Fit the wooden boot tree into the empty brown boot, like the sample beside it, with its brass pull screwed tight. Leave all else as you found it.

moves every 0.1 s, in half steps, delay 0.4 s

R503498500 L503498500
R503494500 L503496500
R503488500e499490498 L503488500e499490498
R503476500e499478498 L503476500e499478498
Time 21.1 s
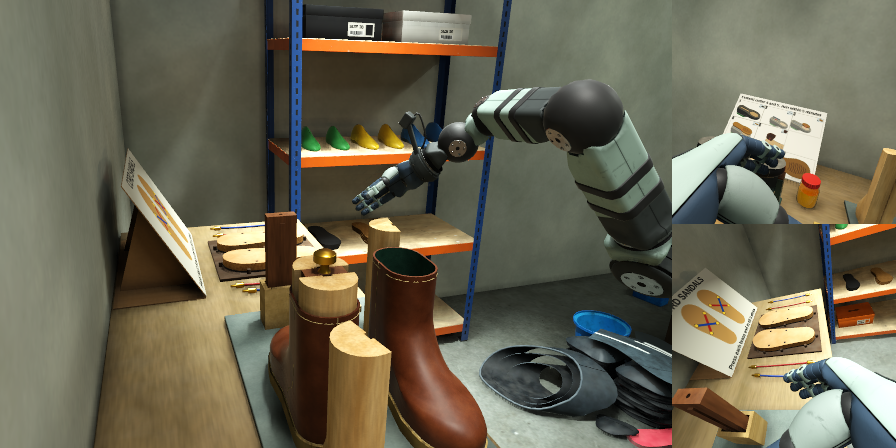C518 R514560481419549467488540591081t513490603i518589604m503590605r489590602e578513414 L592564338422544544555516582081t513510603i518411604m503411605r489410602e690517300

R503466500e499466498 L503466500e497468497
R503456500e500460497 L504458502e499462498
R504446499e503456497 L504448502e504456502
R504446499e503456497 L503448500e506456501
R503450500e502456499 L503450500e503458500
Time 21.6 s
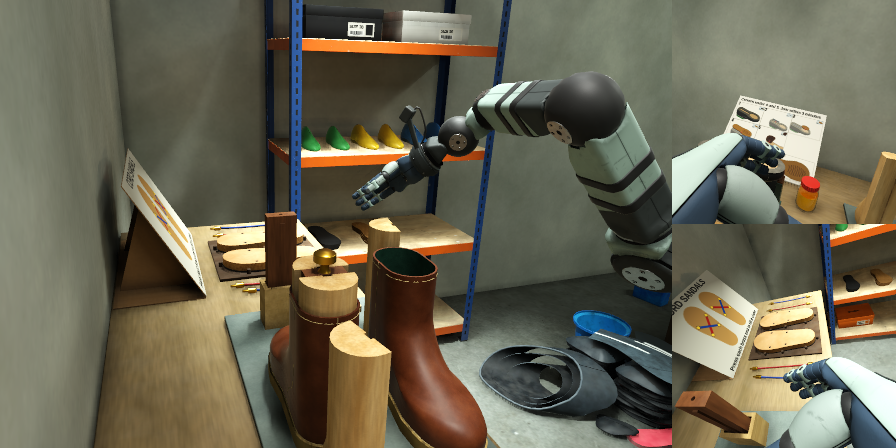C518 R514556481420550467488540591081t513490603i518589604m503590605r489590602e578508414 L592560338422544544555516582081t513510603i518411604m503411605r489410602e690512300

R503454500e500458500 L503454500e502458499
R503458500e499460498 L503458500e499460498
R503458500e499460498 L503458500e499460498
R503460500e499460498 L503460500e497460497
R503456500e499458498 L503458500e499460498
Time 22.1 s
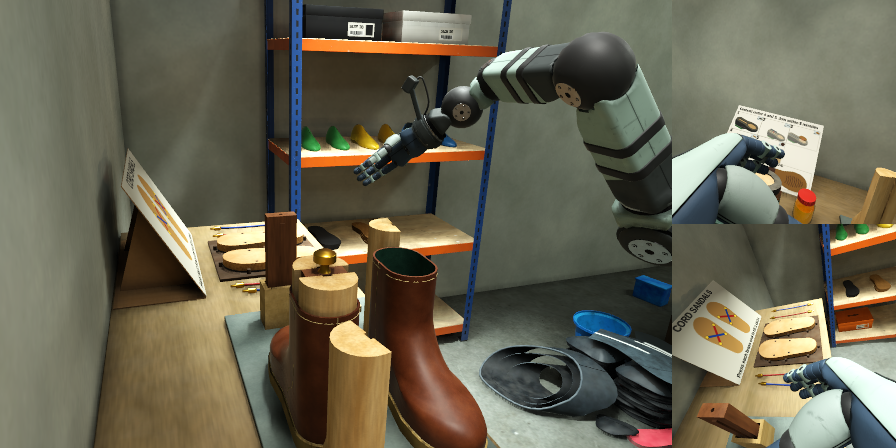C518 R514543481420549467488540591081t513490603i518589604m503590605r489590602e578496414 L592547338422544544555516582081t513510603i518411604m503411605r489410602e691501301

R503454500e500458497 L503456500e500458497
R504454499e500458497 L506454501e502458499
R504458499e499460498 L506458501e499460498
R503458500e499460498 L503458500e497460497
R503456500e499458498 L503456500e499460498
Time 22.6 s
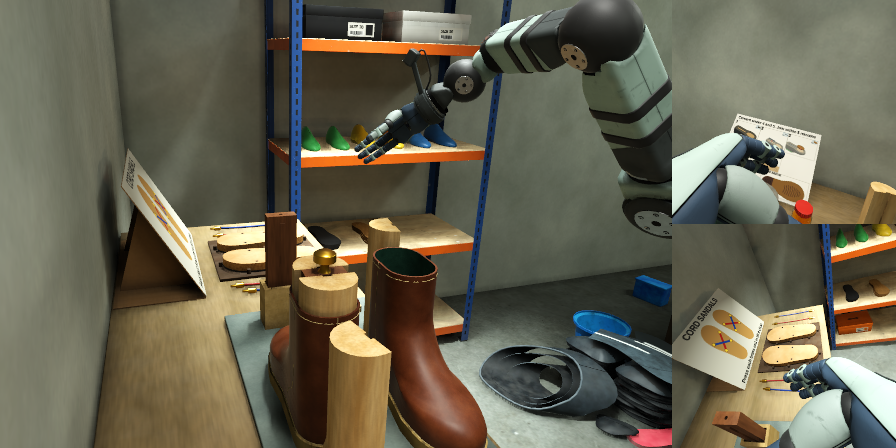C518 R514532481420550467488540591081t513490603i518589604m503590605r489590602e578485414 L592536338422544544555515582081t513510603i518411604m503411605r489410602e691489301

R503456500e499458498 L503456500e499458498
R503454500e499458498 L503456500e499458498
R503454500e499458498 L503456500e499458498
R503456500e499458498 L504456502e499460498
R504460499e499460498 L504460502e497462497
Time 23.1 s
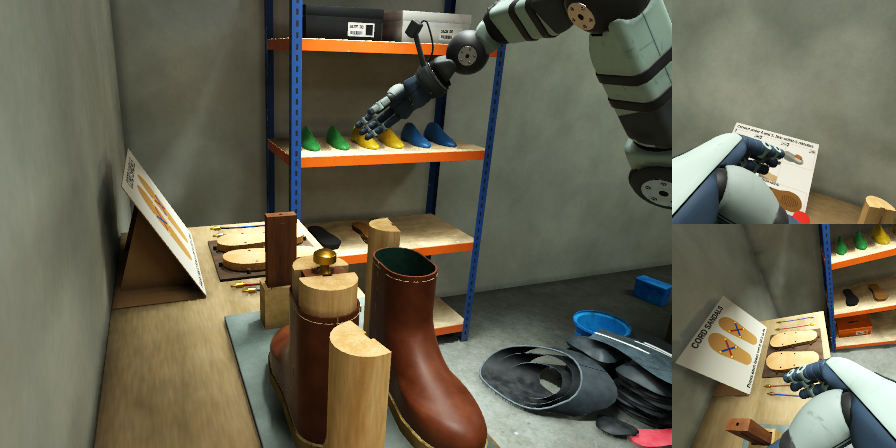C518 R514520481420550467488540591081t513490603i518589604m503590605r489590602e578474414 L592524338422544544555515582081t513510603i518411604m503411605r489410602e691478301

R504466499e496462498 L503468500e493464495
R503476500e494472499 L503478500e493474495
hold
hold
hold
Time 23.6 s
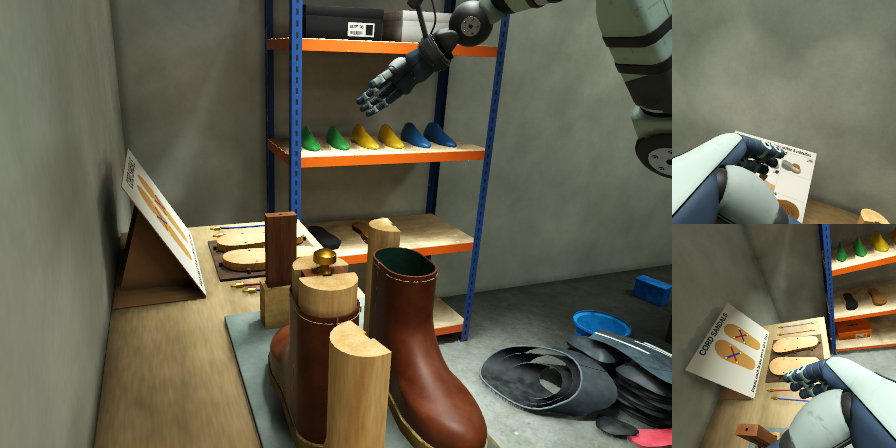C518 R514510481420549467488540591081t513490603i518589604m503590605r489590602e578463414 L592514338422544544555516582081t513510603i518411604m503411605r489410602e690467300

hold
hold
hold
B499497499
B498491499
B497484498
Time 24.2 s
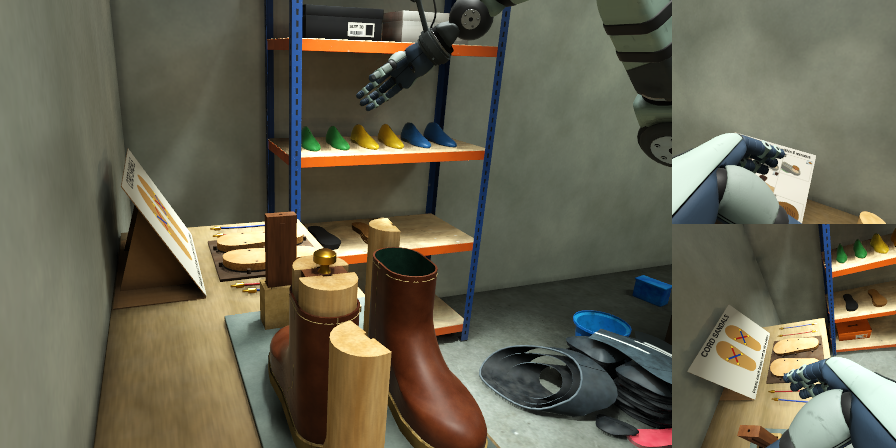C518 R514509481420550467488540591081t513490603i518589604m503590605r489590602e578462414 L592513338422544544555516582081t513510603i518411604m503411605r489410602e690466300

B496477496
B495470494
B493463494
R499502506 B492458493
L501498504 B491453492
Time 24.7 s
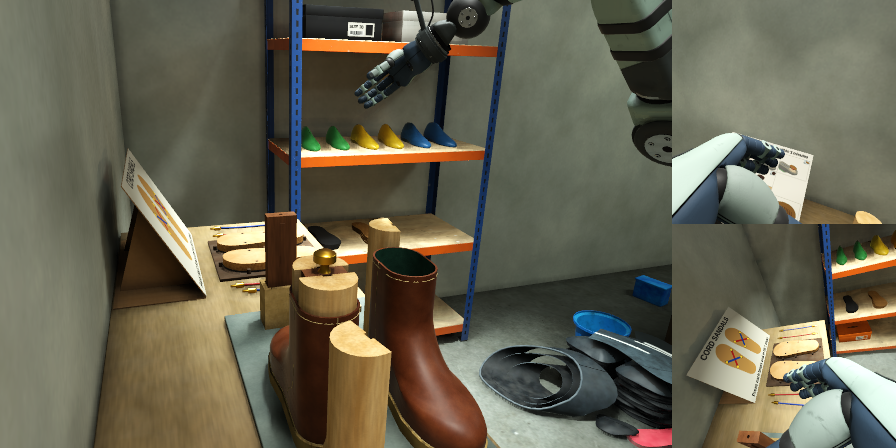C518 R512508485419549468488540591081t513490603i518589604m503590605r489590602e576461417 L590513342422543545555515582081t513510603i518411604m503411605r489410602e688466303

B490448491
B489444491
B489441490
B489438490
B488436489
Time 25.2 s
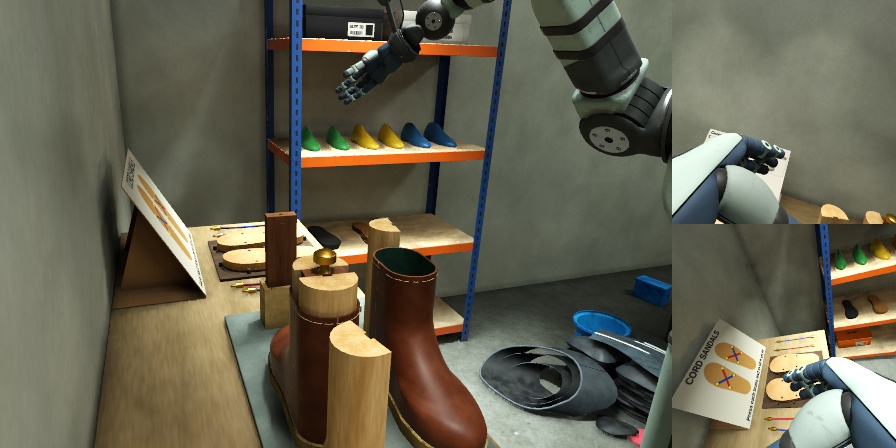C518 R501509511418549470491540591081t513490603i518589604m503590605r489590602e563461442 L575513366423544547558516580081t513510603i518411604m503411605r489410602e671466325

B488435489
B488435489
B488436490
B488437490
B488439490
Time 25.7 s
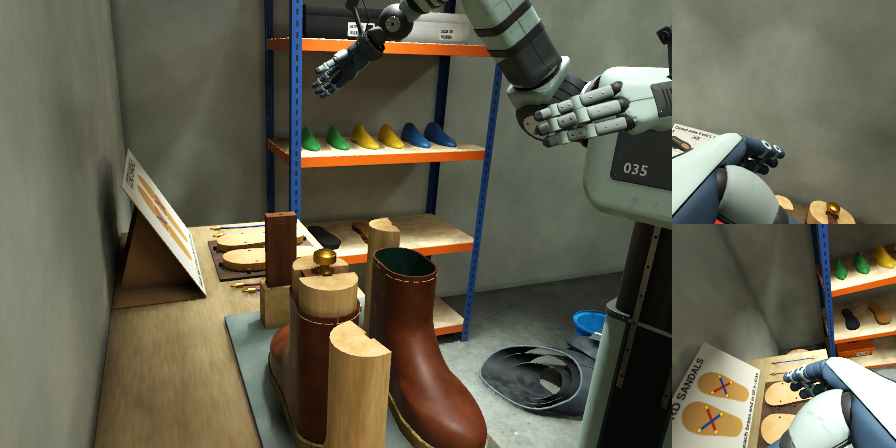C518 R487509547417550473494540591081t513490603i518589604m503590605r489590602e546461475 L555513398425544550561515578081t513510603i518411604m503411605r489410602e650466353

B489442490
B489446491
B490450491
B491455492
B493461493
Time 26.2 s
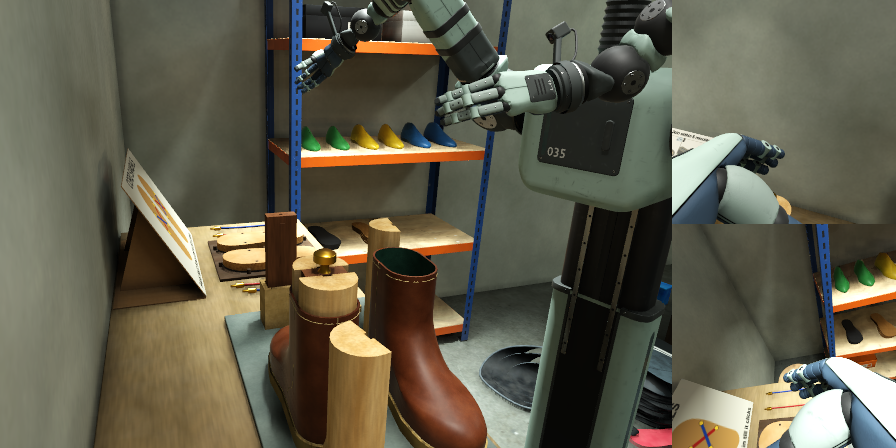C518 R475509582416550476498540592081t513490603i518589604m503590605r489590602e532461508 L537513432427544552564516576081t513510603i518411604m503411605r489410602e631466382

B494467495
B495473496
B496479497
B498487498
B499494499
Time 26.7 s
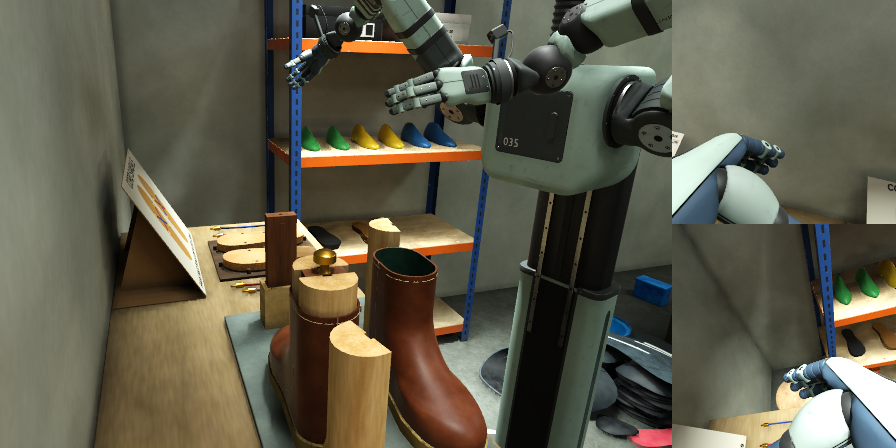C518 R468509607416550478500540592081t513490603i518589604m503590605r489590602e522461531 L526513455428544554566516574081t513510603i518411604m503411605r489410602e618466403

hold
hold
hold
hold
hold
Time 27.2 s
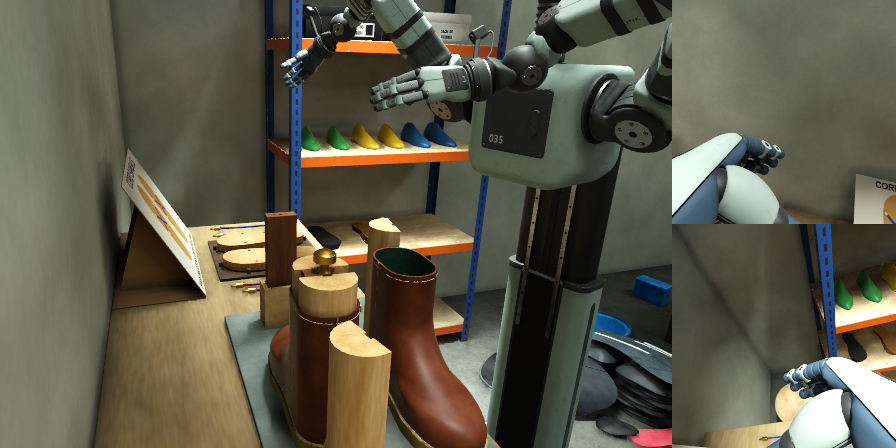C518 R466509614416550479501540592081t513490603i518589604m503590605r489590602e520461537 L523513461429544555566516573081t513510603i518411604m503411605r489410602e615466409

Re507494499
Re525478503
R505496496e542466507
Re549462512
Re550464516
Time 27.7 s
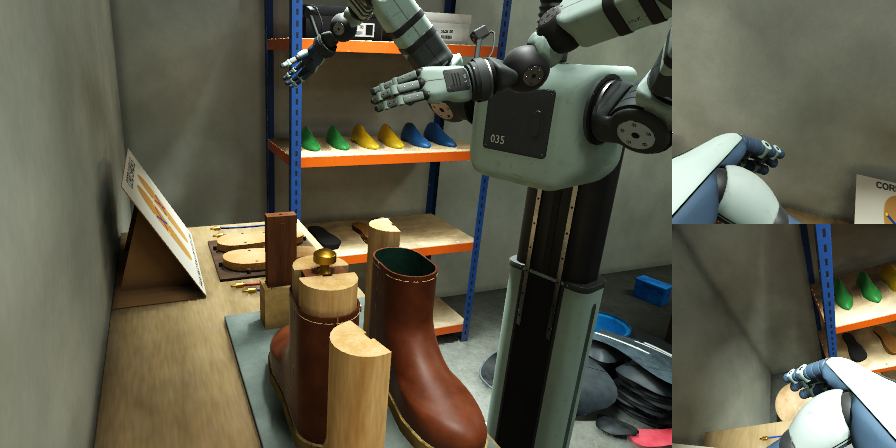C518 R466509614416550479501540592081t513490603i518589604m503590605r489590602e520461538 L523513461429544555566516573081t513510603i518411604m503411605r489410602e614466409

R503498497e549468519 L504500499t500499500i500501500m500501500r500501500
R509502485496500495500e539478504 L500506484499500498500t500496501i500504501m500504500r500505500
R517504468492498491500 L498514463497502497500t500493501i500507501m500508500r500508500
R529504440487496485500 L494522433496504493500t500492501i500507501m500510500r500510500
R539506419482494478500 L494528407495506491500t500494500i500506500m500505500r500505500
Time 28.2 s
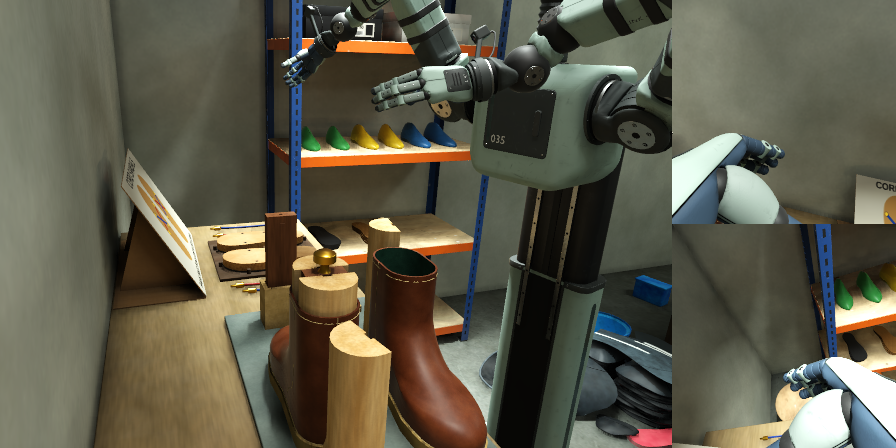C518 R466509613416549479501540592081t513490603i518589604m503590605r489590602e533452542 L523513461429544555566516573081t513510603i518411604m503411605r489410602e615466409

R546508408480494475500 L496530394495508491500t500495500i500504500m500505500r500505500
R548510407477494475500 L496532394494508489500t500499500i500499500m500501500
R548512410476494473500e533500455 L493532397492508491500t500487501i500506501m500505500
R546514414476494473500e531502456 L492530398492506491500t500498500i500502500m500502500
R543514411477494472500 L491532397491506489500t500492500i500504500m500502500
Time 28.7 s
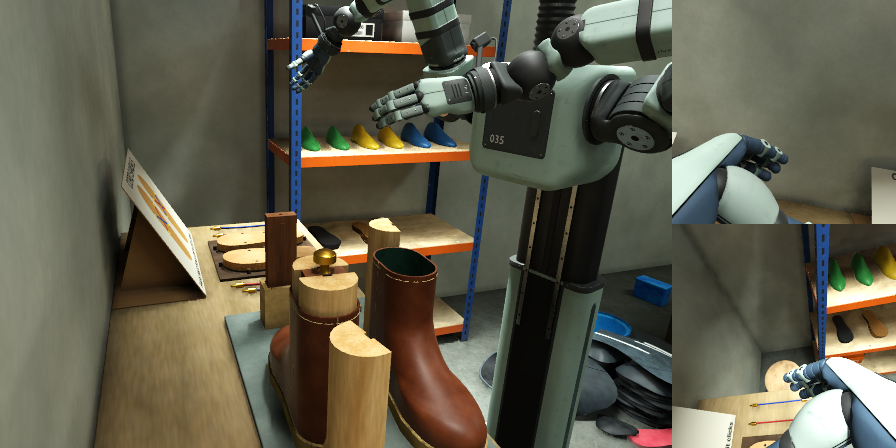C518 R474511597425559469505551586081t513490603i518589604m503590605r489590602e541449533 L521519443434550556570513570067t513500604i518421605m503421605r490421602e627483395

R543514408477492472500 L491532394493506488500t500504499i500499499m500499500
R545514406476492473500 L491534394494506489500
R546512408476494473500 L492534395494506489500
R546514411476494473500 L492534398493508488500
R546514411476492473500e545490507 L489534398493508488500
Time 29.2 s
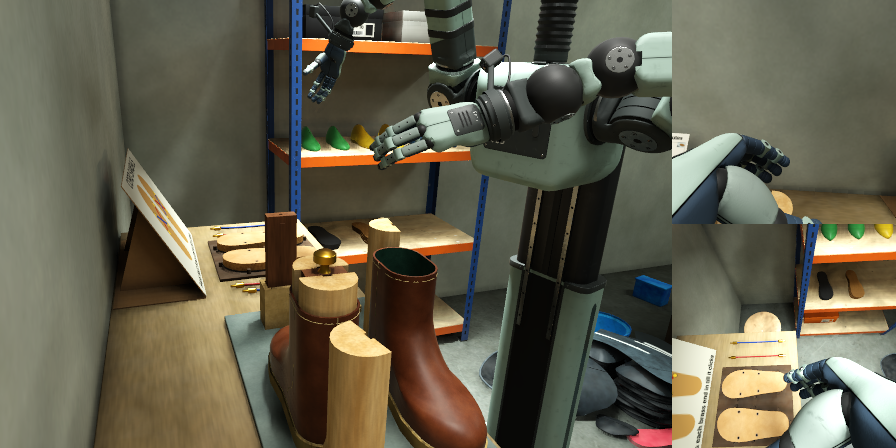C518 R486515572442567453514565574081t513490603i518589604m503590605r489590602e551449523 L519529415443560556575510565056t513493605i518425606m503424605r490423602e635494391

R545514409476492473500e550484524 L487536399492506491500t500501500
R545514409477494475500e539488522 L487538402492506491500
R545516409478494474500e517492515 L487542402493506488500
R545516409477492472500e499498506 L483546403493506488500
R542516409476492473500e491498508 L478554412492504491500
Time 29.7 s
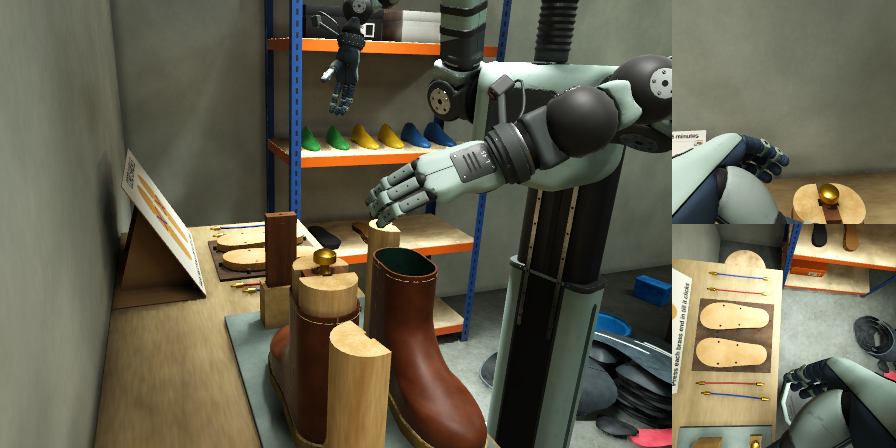C518 R498519549460567437526574562081t513490603i518589604m503590605r489590602e560448521 L517538389453568557580506559061t513497604i518423605m503423605r490423602e631496390

R542516409476494473500e488498510 L475562425492504491500
R543514411476494473500e483496511 L479554455495504494500
R546516411476494473500 L483544488
R546516414474494475500e473496517 L491524502
R544514418475494476500e468496524 L498508504
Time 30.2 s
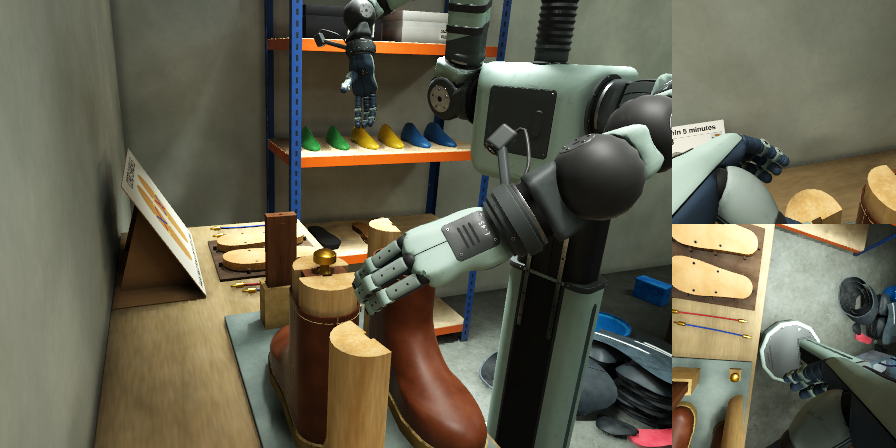C518 R511523521481559421543577548081t513490603i518589604m503590605r489590602e565446524 L512553362464576555584501554062t513498604i518423605m503423605r490423602e608503391

R535510432481496480500e469496525
R525508451486498486500e472498523
R513504474491498492500e480498516
Re488500507
R501500502
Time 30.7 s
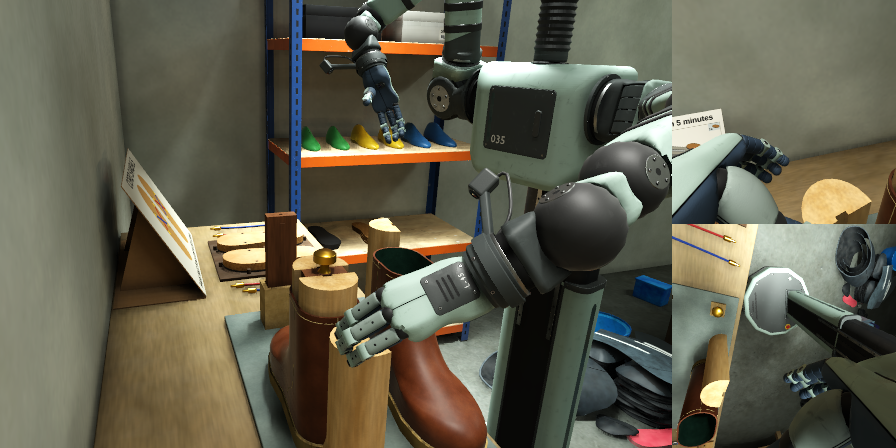C518 R523527498497545411558574535081t513490603i518589604m503590605r489590602e560445529 L510560360465576554585501553062t513498604i518423605m503423605r490423602e602508393

hold
hold
L503498503499500498500
R498500504
R499500506
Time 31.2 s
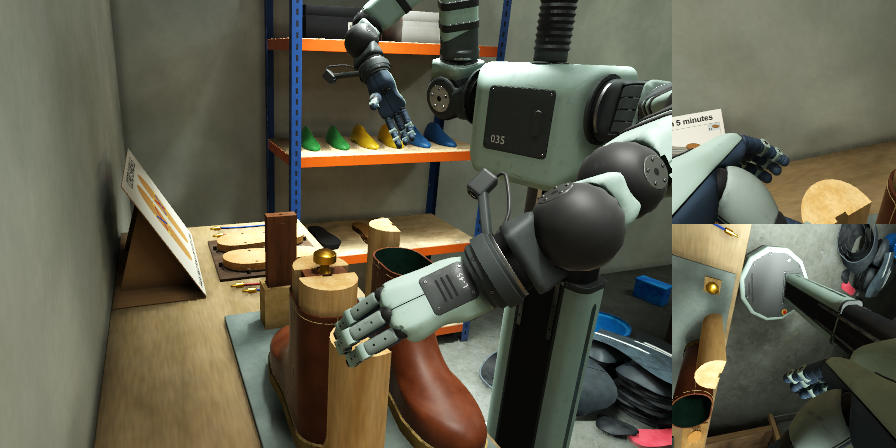C518 R525527494500542409560573533081t513490603i518589604m503590605r489590602e558445531 L509560360465576554585501553062t513498604i518423605m503423605r490423602e602508393

hold
hold
hold
L496510514
L490524526
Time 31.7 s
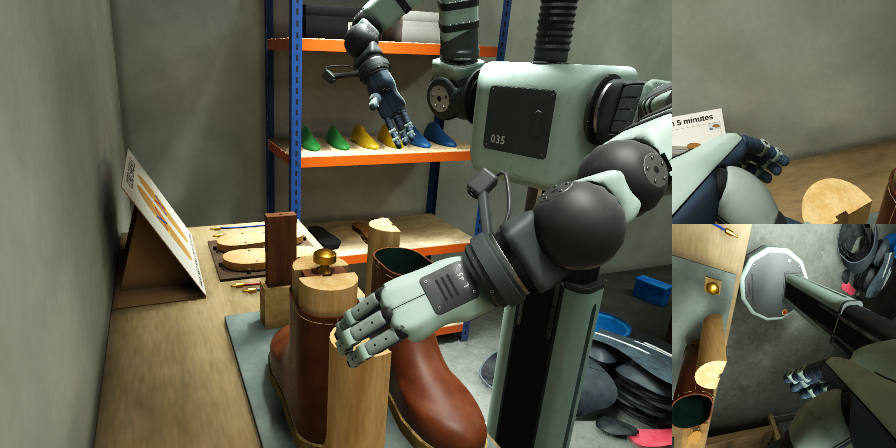C518 R524527494500542409560573533081t513490603i518589604m503590605r489590602e558445531 L509560360466577554585500553062t513498604i518423605m503423605r490423602e602508393

L487534534
L485538535t500497500i500503500m500502500r500502500
L485536533t500494500i500506500m500505500r500505500
L489530527i500506500r500505500
L495514517t500499500i500501500m500501500r500504500
Lt500492500i500505500m500502500
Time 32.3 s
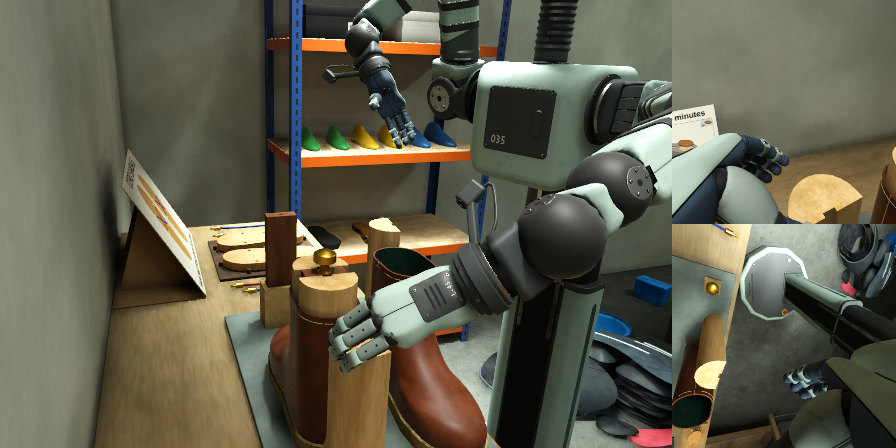C518 R524527494500542409560573533081t513490603i518589604m503590605r489590602e558445531 L507565365466577554585500553062t513498604i518424605m503423605r490423602e602510393

L503498503t500499500i500501500
Lt500496500i500503500r500503500
Lt501487499i500508500m500505500r500506500
Lt500497500i500503500m500503500r500503500
Lt500497500i500499500m500505500r500504500
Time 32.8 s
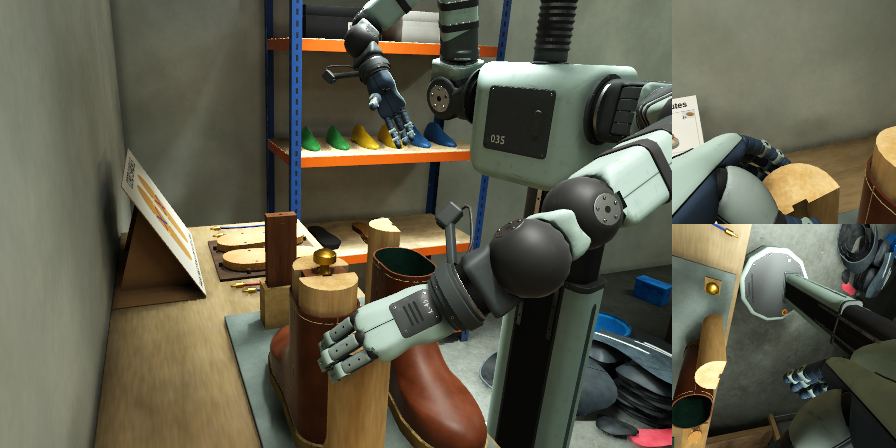C518 R524527494500542409560573533081t513490603i518589604m503590605r489590602e558445531 L505571369466577554585500553051t513492604i518429605m503427605r490429602e601512393

Lt500503500m500505500r500505500
Lm500505500
Lt501492499i500506499m500502499
Lt502479496i500513499m500504499
Lt503469491i500518497m500508498
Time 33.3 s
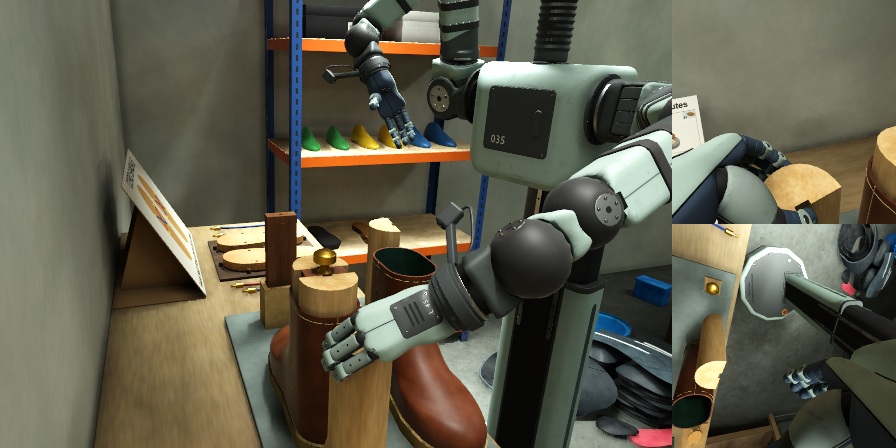C518 R524527494500542409560573533081t513490603i518589604m503590605r489590602e558445531 L505571369466577554585500553040t513485604i518433605m504433605r490434602e601512393

Lt501479495i499512498m500508498r500504499
Lt501481495i499513498m500509498
hold
hold
hold
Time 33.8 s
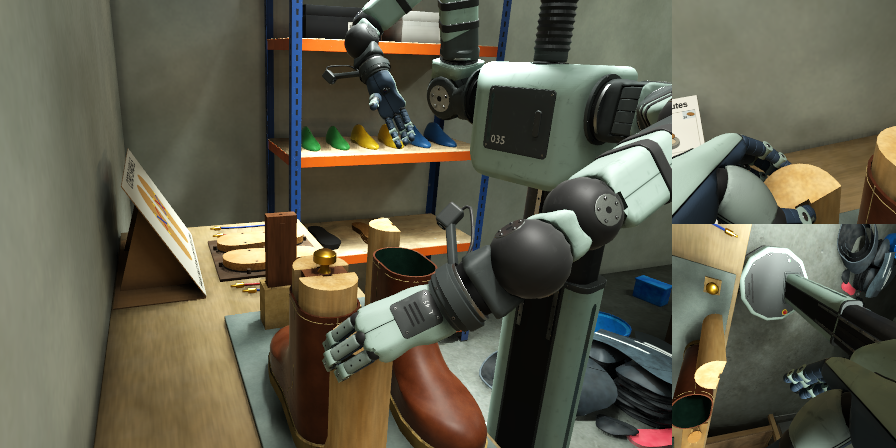C518 R524527494500542409560573533081t513490603i518589604m503590605r489590602e558445531 L505571369466577554585501553035t513482604i518436605m503434605r489438602e601512393

hold
L502496506
hold
L502496506
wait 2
L502476506t502477494i500514497m501509498r500504499
L504450505t502474492i500516496m501510497
L508418504500498500500t504471490i499518495m501511497r501505499
R502498506 L516398507500494500500t503471490
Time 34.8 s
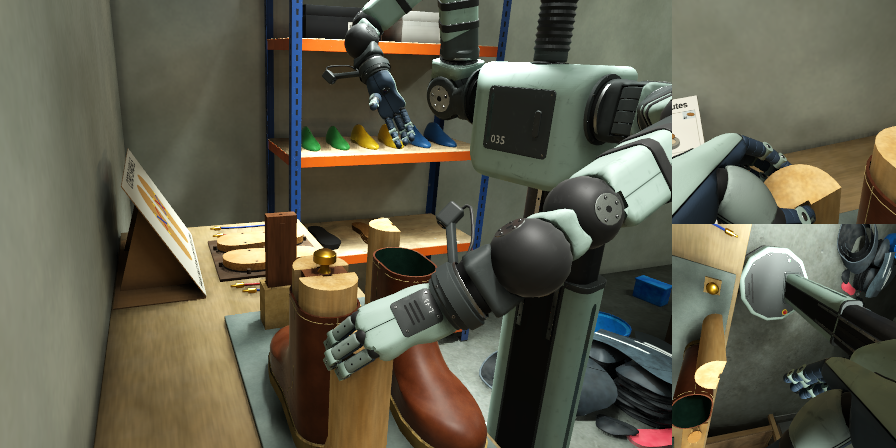C518 R524527494500542409560573533081t513490603i518589604m503590605r489590602e558445531 L505571369466577554585501553035t512482604i518436605m503435605r489438602e602512393

L523388509500482500500t504471490i499517496e546440496
L526388513500470500500e554440500
L526390513500462500500
L526392513499462498500
L523390512499462498500
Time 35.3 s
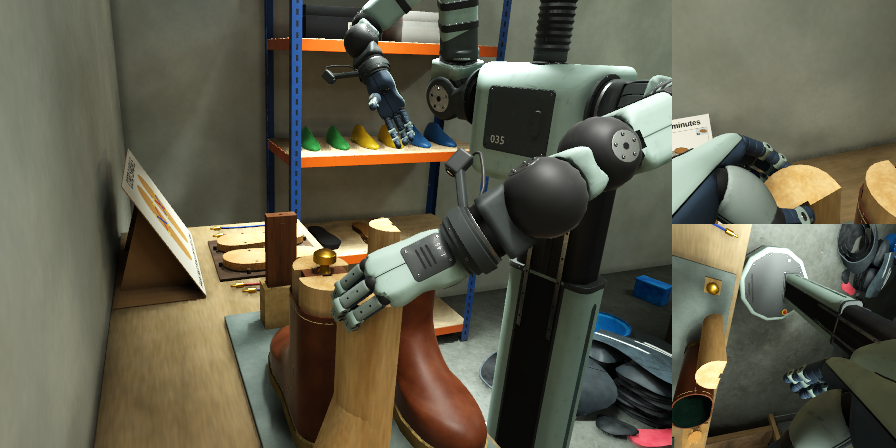C518 R524527494500542409560573533081t513490603i518589604m503590605r489590602e558445531 L508551370463577552581500558034t512482604i517436605m503435605r490438602e609499392

L525392515499462498500
L526396528499462498500
L528402544499462498500
L527422568499462498500
L526444592499462498500
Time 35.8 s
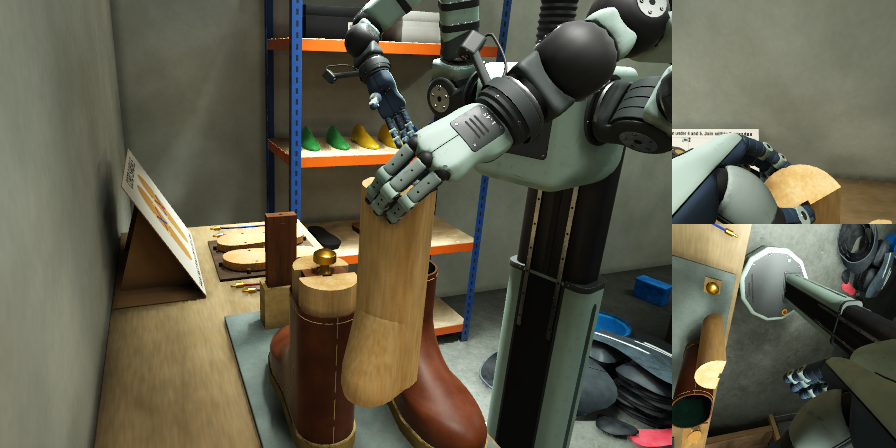C518 R524527494500542409560573533081t513490603i518589604m503590605r489590602e558445531 L513526371449577538559500581034t512482604i517436605m503435605r490438602e620486394

L522470606499462498500e476448543
L520486610499462498500
L518496614500462497500e449438573
L518498614500462497500e445424607
L521500614499460498500e447422634
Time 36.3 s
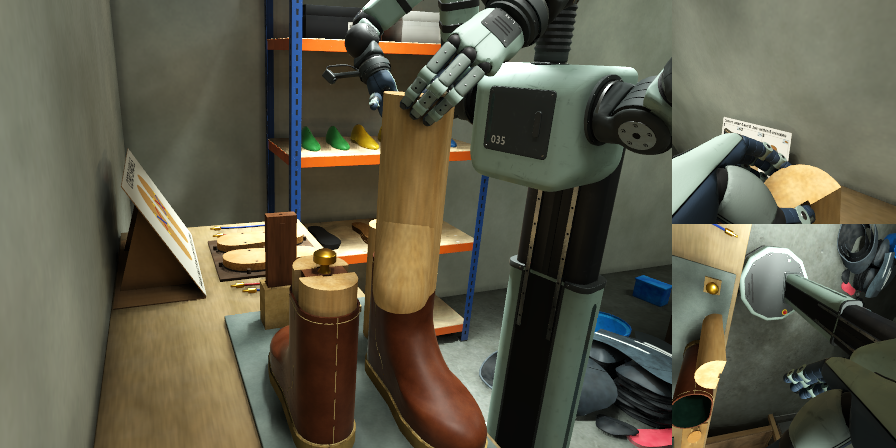C518 R525527494500542409560573533081t513490603i518589604m503590605r489590602e558445531 L520506389439578514524501597034t512482604i517436605m503435605r490438602e622468405

L523498613499460498500e453432652
L522500609499462498500e458450658
L518502599500466500500e465474640
L517506574502474499500e473492597
L512512547502486499500e484500560
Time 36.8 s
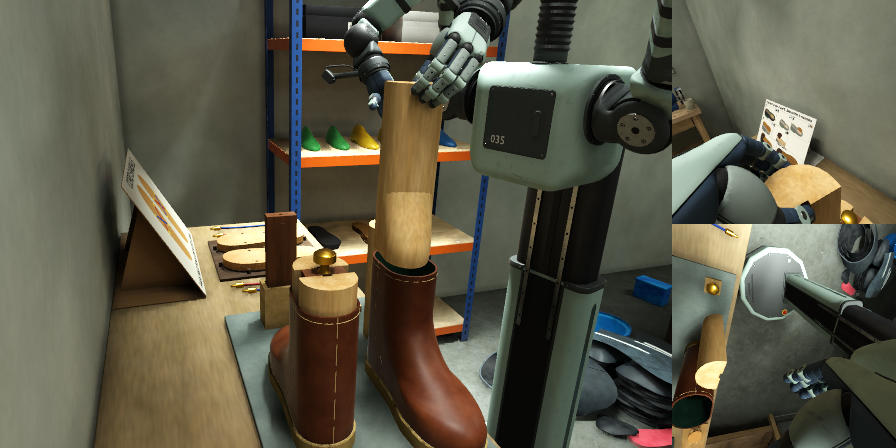C518 R524527494500542409560573533081t513490603i518589604m503590605r489590602e558445531 L525506417439579492490502599034t512482604i517436605m503435605r490439602e610450434

L508518519500494500500e491500533
L508522504e493502516
L507518499e494502505
L506512501e493502501
L504506502e494502499
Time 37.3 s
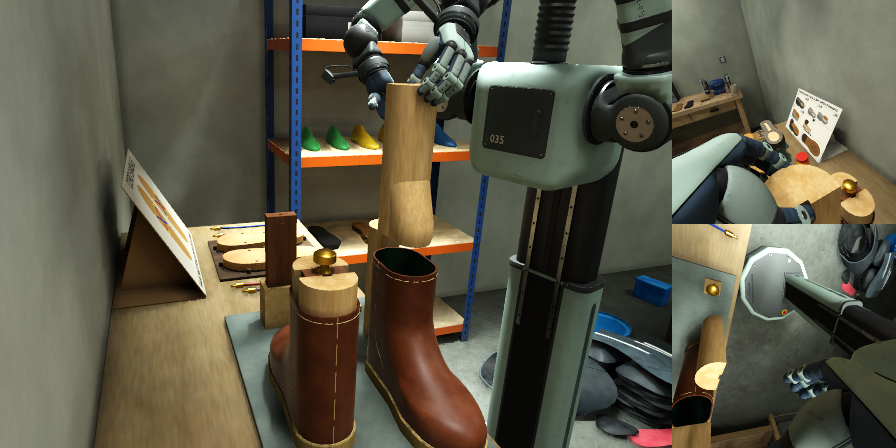C518 R524527495500541409560573533081t513490603i518589604m503590605r489590602e557445531 L527509434442579480470503595034t513482604i517436605m503435605r490439602e604446458

hold
hold
hold
hold
hold
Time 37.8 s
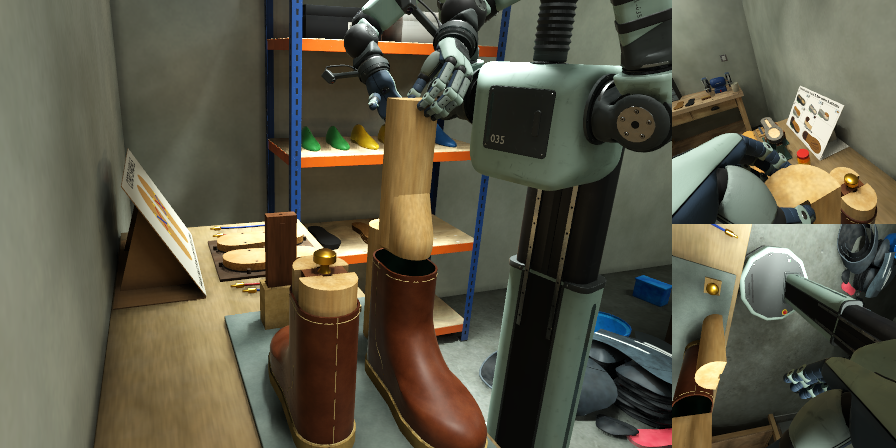C518 R524527495500541409560573533081t513490603i518589604m503590605r489590602e558445531 L528513434442579480470503595034t513482604i517436605m503435605r490439602e603447458

L504496499
L506496498
hold
hold
hold
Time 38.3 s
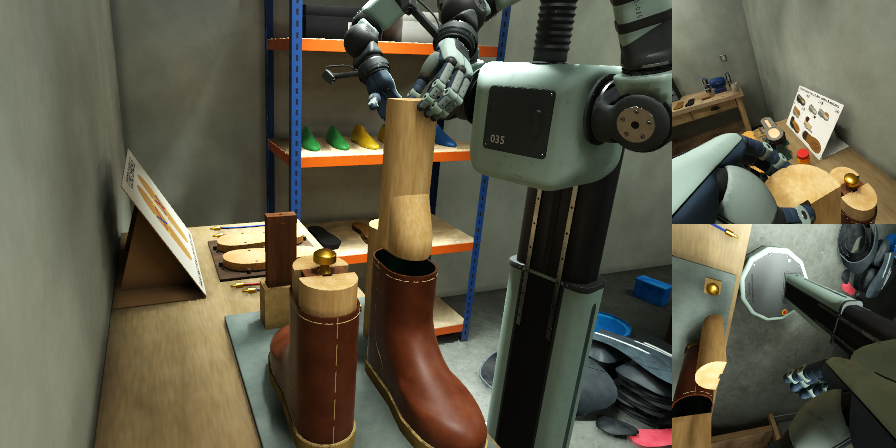C518 R524527495500541409560573533081t513490603i518589604m503590605r489590602e558445531 L528513434442579480470503595034t513482604i517436605m503435605r490439602e603447458

L503506497500502500500
L502516496500504497500
L503522495500504497500
L503522497
L506522501
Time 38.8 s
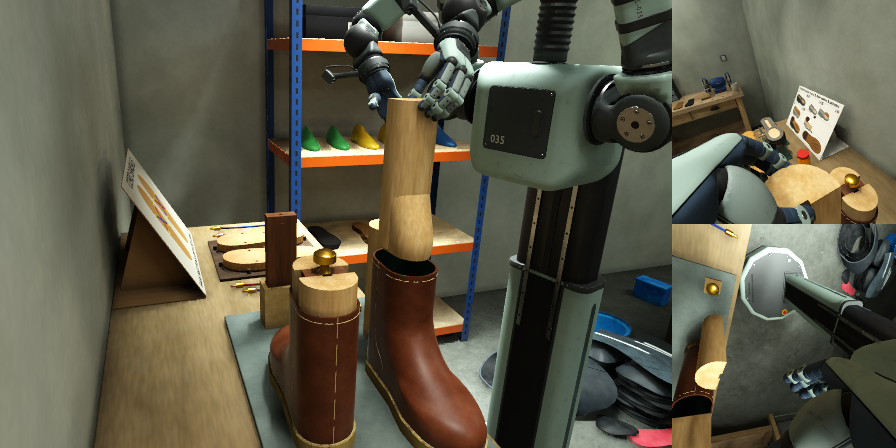C518 R524527495500541409560573533081t513490603i518589604m503590605r489590602e558445531 L528513433442579480471503596034t513482604i517436605m503435605r490439602e603447458

L504522502
L504512502
hold
hold
hold
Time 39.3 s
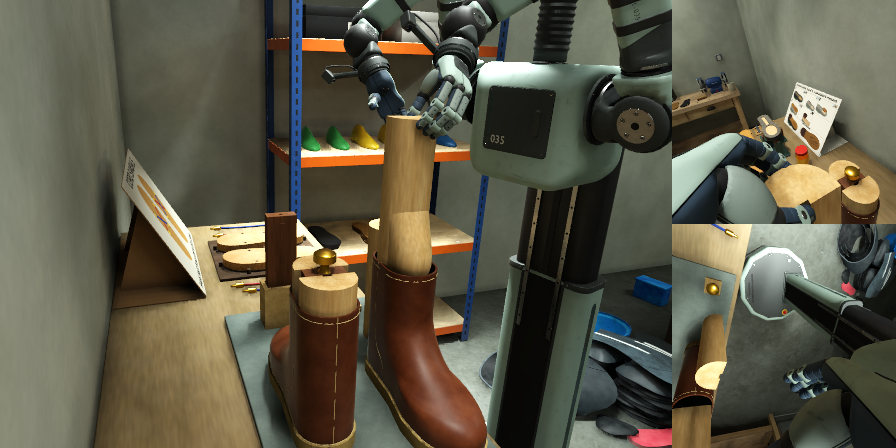C518 R524527495500541409560573533081t513490603i518589604m503590605r489590602e558445531 L528520433443580481473503596034t513482604i517436605m503435605r490439602e600448456

L504518499
L503542500
L503570500
L503588500
L504600502
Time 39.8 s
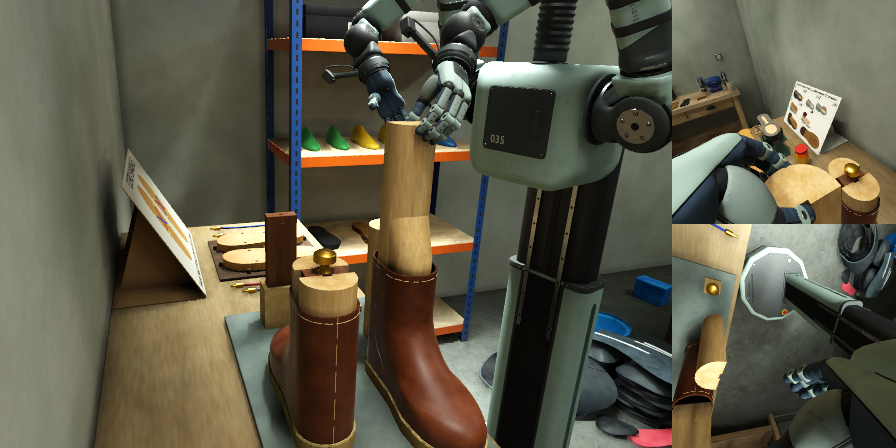C518 R524527495500541409560573533081t513490603i518589604m503590605r489590602e558445531 L528521433442580481473503596034t513482604i517436605m503435605r490439602e600448456

L504600502497500500500
L506592501e426562488
L504584499t501472490i500518495m500510498r500504500e431570469
L506570495e444562473
L508556488497500500500e459550484
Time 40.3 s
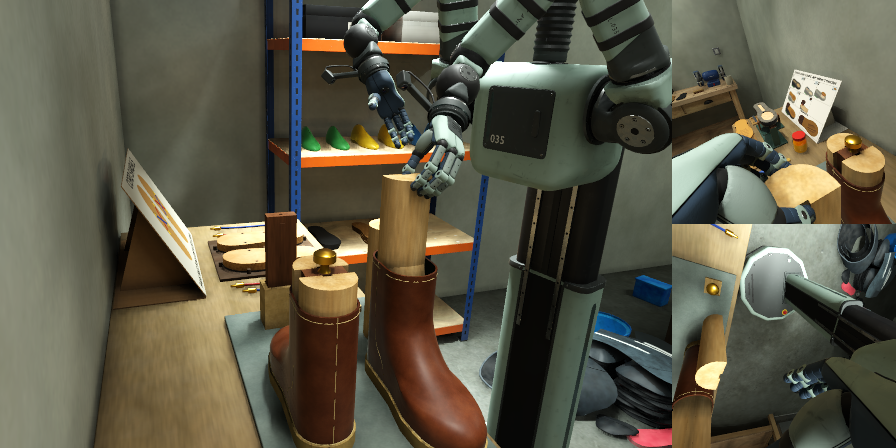C518 R524527494500541409560573533081t513490603i518589604m503590605r489590602e558445531 L528546433443580481473503596034t513482604i517436605m503435605r490439602e583458457

L513530474494500499500e479528494
L516512469494500499500e495510494
L516502469e501502489
L512506477
L508504488t504471490m501510497r500506499
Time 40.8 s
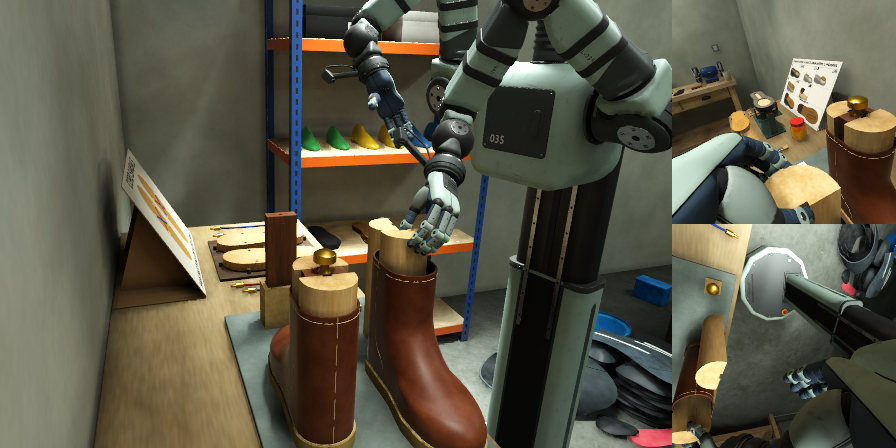C518 R524527494500542409560573533081t513490603i518589604m503590605r489590602e558445531 L529564430443580480473505596034t511482604i518436605m503435606r489438603e570472452

L506500495499500498500
hold
hold
L502498499t501478493i500513497m501507498r500502500
Lt500492499i500505500m500502500r500501500
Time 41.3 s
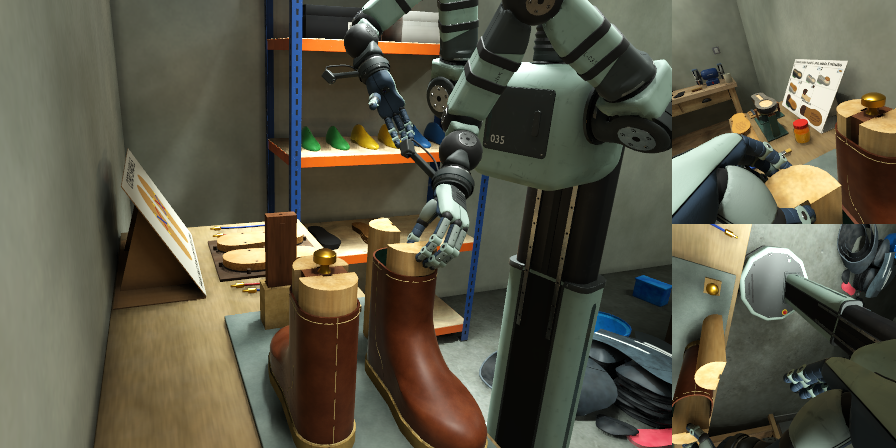C518 R524527495500541409560573533081t513490603i518589604m503590605r489590602e558445531 L531565425443580479473506596034t513483604i518437605m503436605r489440602e570473450

Lt500501500i500499500m500499500r500499500
hold
Li500499500m500499500r500499500
L504500499t501500500i500499500m500499500r500498500
Lt501502500i500497500m500497500r500496500
Lt500507500i500494500m500494500r500492500
Lt500510500i500493500m500493500r500490500
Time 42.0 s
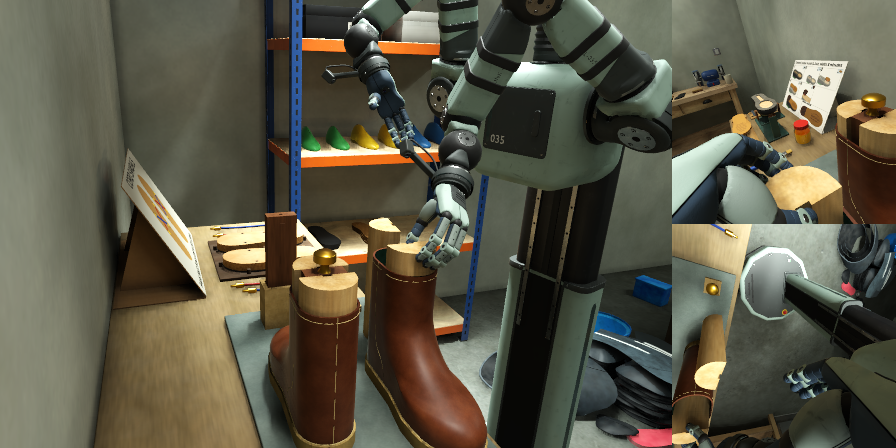C518 R524527495500541409560573533081t513490603i518589604m503590605r489590602e558445531 L530565425444580478473507596038t513486604i518435605m503435605r489439603e570473450

Lt500508500i500496500m500496500
Lt500503500i500499500m500499500r501497499
Lt500499500
Lt500501500i500498500m500499500r500498500
Lt500502500i500497500m500497500r500496500
